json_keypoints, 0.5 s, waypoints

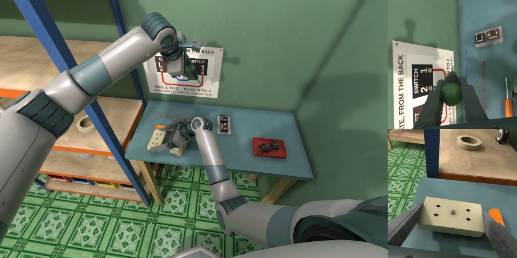R 676 -10 39, 40 71 -58, 87 -49 0, 109. L 727 -197 338, 43 -46 -78, -78 25 -57, 29. Base. Head -17 49. Camera 131 -23 723, 62 -19 -76, -29 -96 0
{"right": {"points": [628.7, -95.0, 109.1, 620.1, 21.8, 39.3, 732.8, -41.2, 39.5]}, "left": {"points": [675.1, -142.4, 431.2, 707.6, -191.2, 323.7, 745.7, -203.1, 351.6]}, "base": [0.0, 0.0, 0.000], "head": [-0.298, 0.860]}

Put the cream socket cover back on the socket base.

{"right": {"points": [580.6, -164.2, 142.2, 597.0, -50.7, 73.0, 688.9, -126.6, 72.9]}, "left": {"points": [651.7, -123.5, 429.8, 658.4, -142.5, 309.9, 693.1, -156.4, 320.3]}}
